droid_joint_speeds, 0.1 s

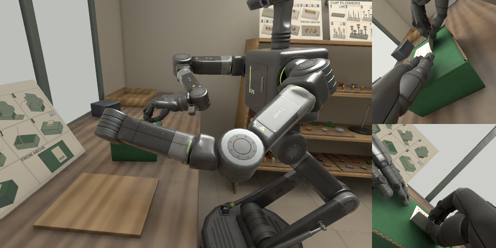R joints 96 13 -111 115 15 -105 110, 517 -10 885, 57 -14 -81, 81 -4 58, 0, tips 17 45 122, 22 54 125, 6 53 124, -12 46 120, -27 52 109. L joints 64 31 -48 66 103 -76 -68, 571 129 821, 1 -27 -96, -4 96 -27, 27, tips 55 -104 74, 27 -142 98, 4 -149 106, -18 -144 99, -40 -124 85. Torso joints 218. Base. Camera 454 761 1167, -10 -93 -35, -99 10 4

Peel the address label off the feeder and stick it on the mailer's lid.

[0.12, 0.03, 0.02, 0.00, -0.11, -0.03, -0.08, 1.00, 0.000, 0.000, 0.000, 0.000, 0.000, 0.000, 0.000, 0.000, 0.000, 0.000, 0.000, 0.000, 0.000, 0.000, 0.000, -0.06, -0.01, 0.01, -0.06, -0.01, 0.01, -0.10, 0.71, 0.000, 0.000, 0.000, 0.000, 0.000, 0.000, 0.010, 0.013, 0.004, 0.000, 0.000, 0.000, 0.000, 0.000, 0.000, 0.001, 0.000, 0.000, 0.00]
